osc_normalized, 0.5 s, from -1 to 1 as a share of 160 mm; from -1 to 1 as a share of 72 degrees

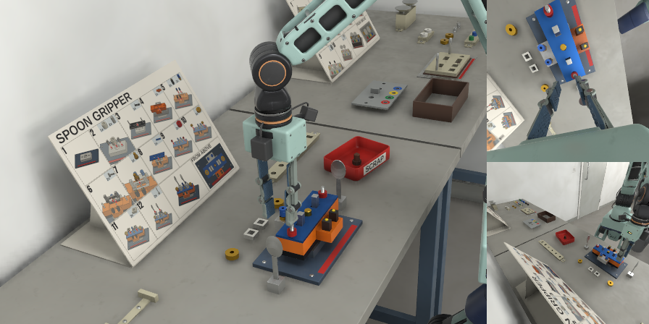R 454 134 126, 0 0 -100, -95 30 0, 38. Base. Camera 122 1139 814, 32 -82 -48, -94 -32 -8

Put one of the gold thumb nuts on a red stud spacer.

[0.450, 0.014, -0.050, -0.002, -0.002, -0.255, 0.45, 0.000, 0.000, 0.000]
